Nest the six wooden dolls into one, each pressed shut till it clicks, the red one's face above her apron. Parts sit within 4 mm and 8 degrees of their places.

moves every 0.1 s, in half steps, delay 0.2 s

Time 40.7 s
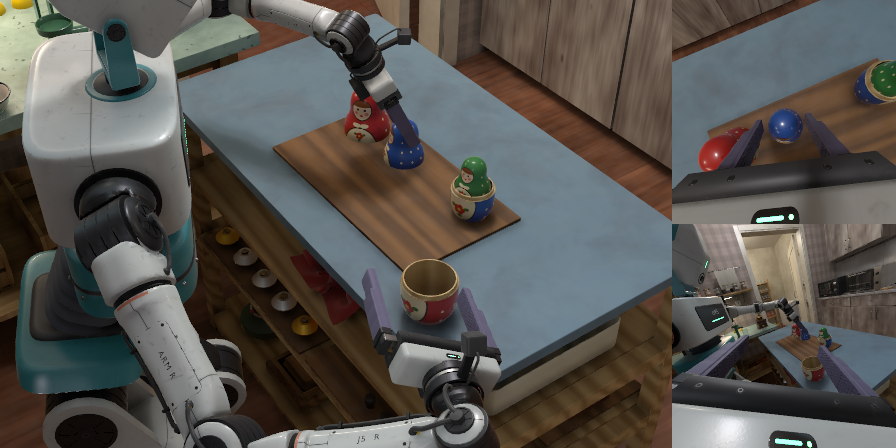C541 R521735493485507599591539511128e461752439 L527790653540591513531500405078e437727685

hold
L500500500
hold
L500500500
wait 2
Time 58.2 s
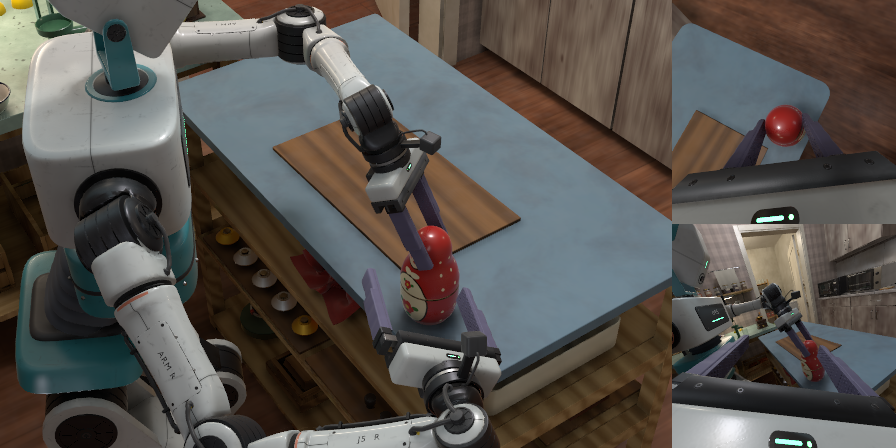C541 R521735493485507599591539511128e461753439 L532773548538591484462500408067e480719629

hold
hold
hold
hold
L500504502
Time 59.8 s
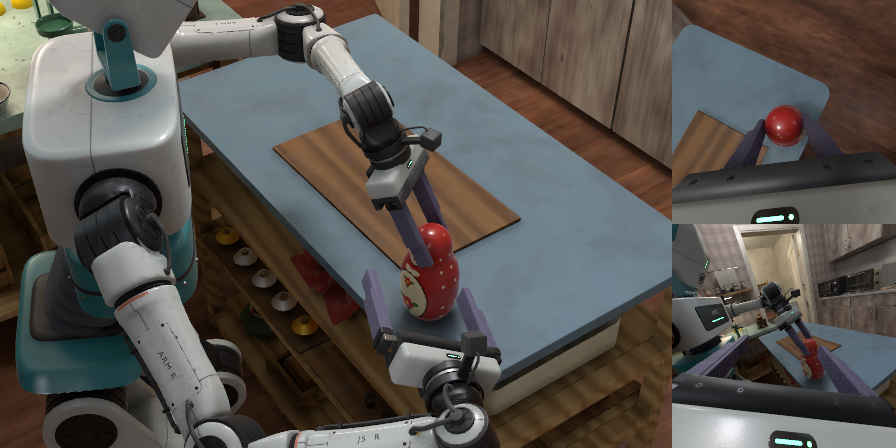C541 R521735493485507599591539511128e461753439 L532771548538591485462500408067e480718629

L500506500500500500529
L498502500
hold
L500502500
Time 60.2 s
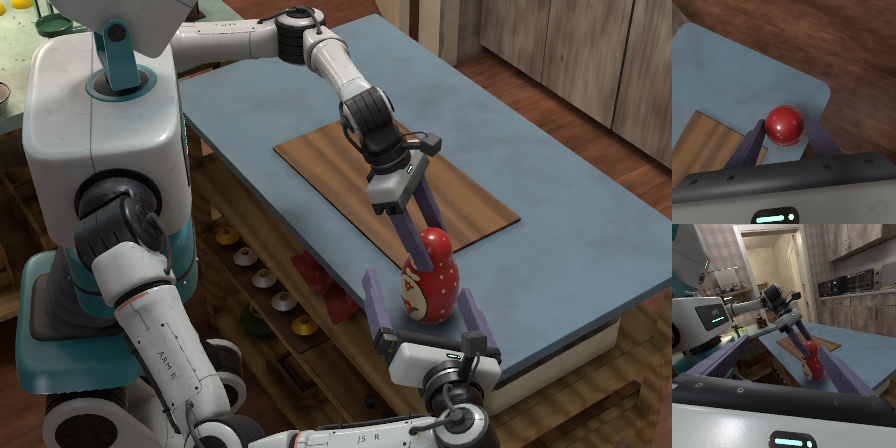C541 R521735493485507599591539511128e461753439 L532773548538591485462500408067e480719629

hold
hold
hold
hold
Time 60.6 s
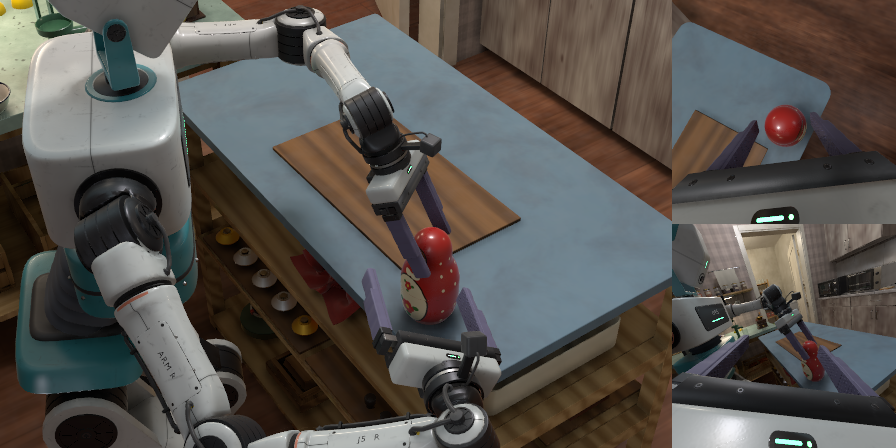C541 R521735493485507599591539511128e461753439 L532773548538591485462500408096e480719629

L500482500
L500462500
L498440500
L494426503
L483422506
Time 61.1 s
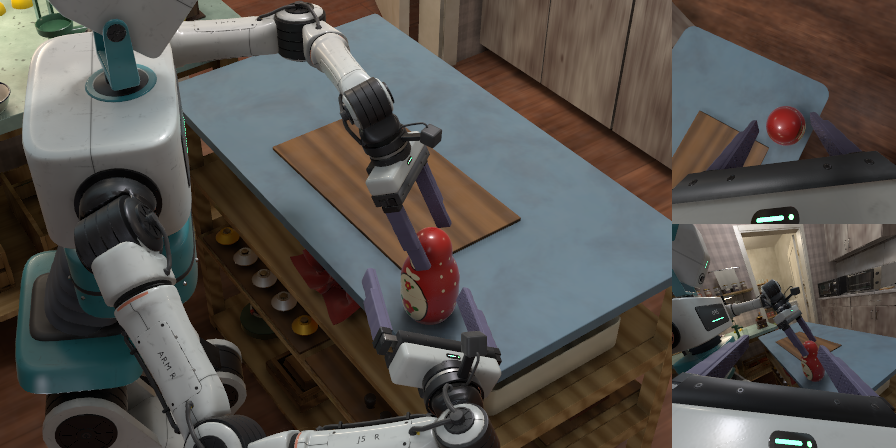C541 R521735493485507599591539511128e461753439 L532765549538591485462500408096e480715628

L469428512
L454442518
L441456524
L431466528
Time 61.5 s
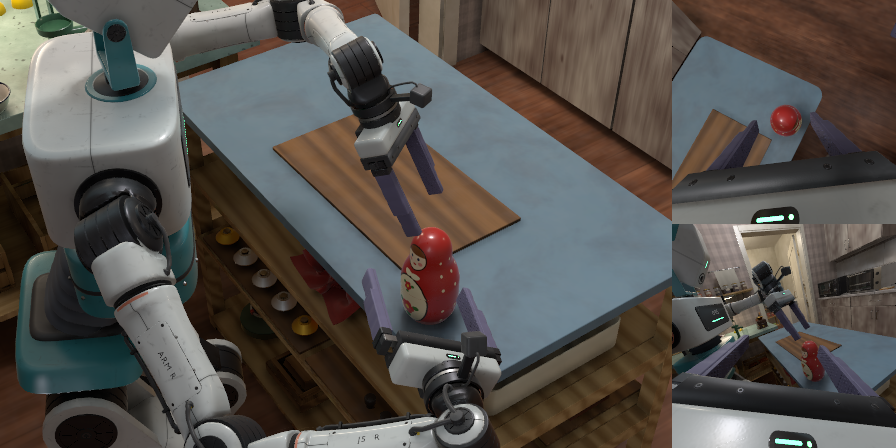C541 R521735492485507599591539511128e461753439 L526750551538591485462500408096e479707631

L427474528
L442484522
L462492515
L481496507
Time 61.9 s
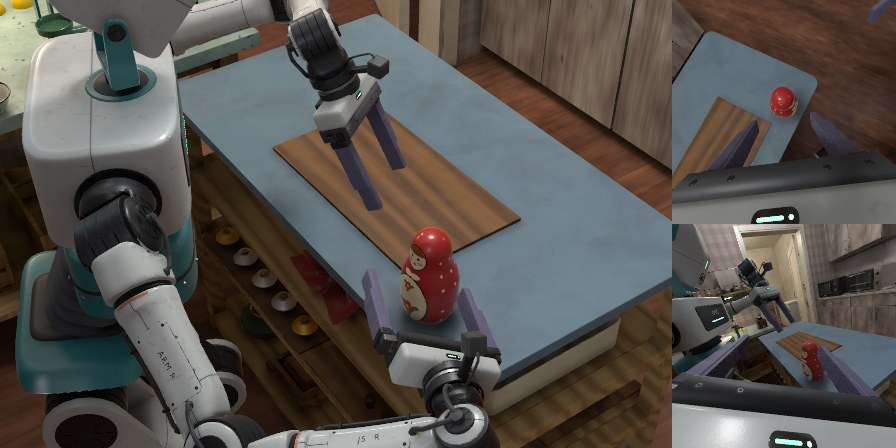C541 R521735493485507599591539511128e461753439 L512744557538591484462500408096e477704639

hold
hold
hold
hold
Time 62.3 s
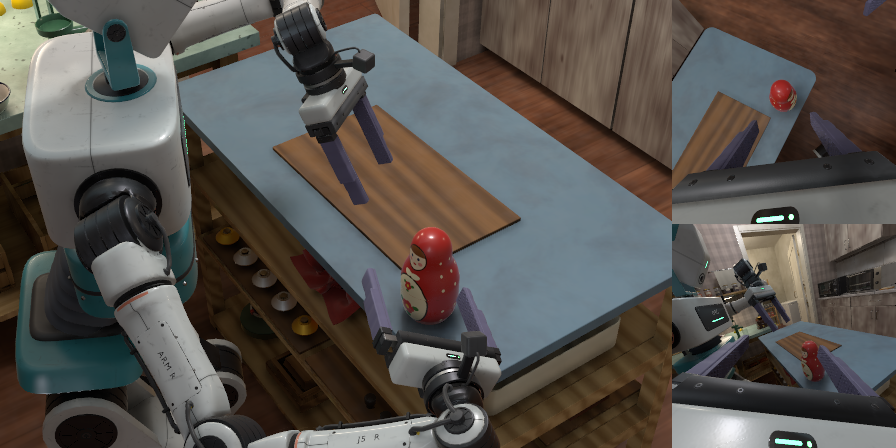C541 R521735493485507599591539511128e461753439 L509743558538591485462500408096e477703640

hold
hold
hold
hold
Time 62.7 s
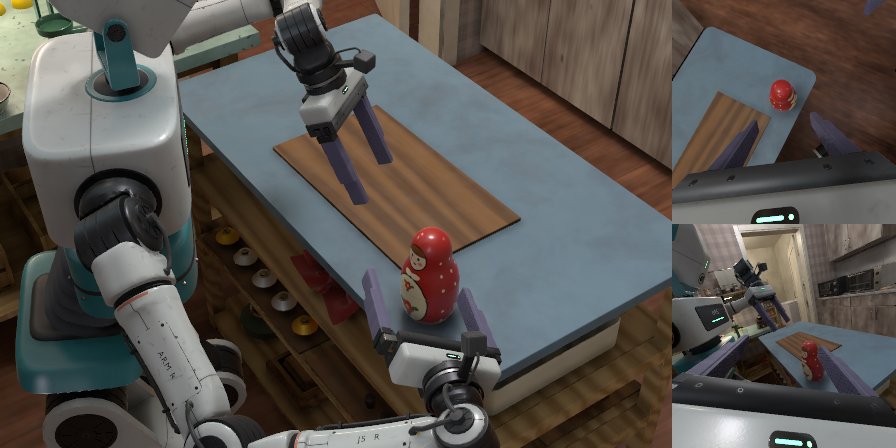C541 R521735493485507599591539511128e461753439 L509743558538591485462500408096e477703640

hold
hold
hold
hold
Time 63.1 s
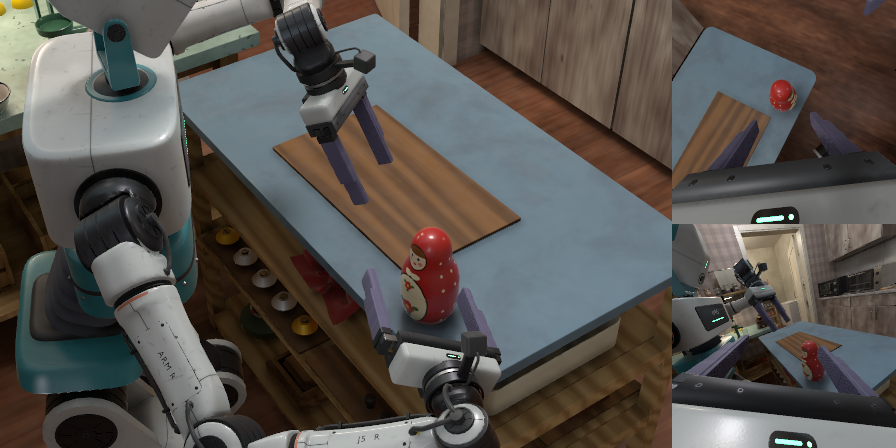C541 R521735493485507599591539511128e461753439 L509743558538591485462500408096e477703640

done
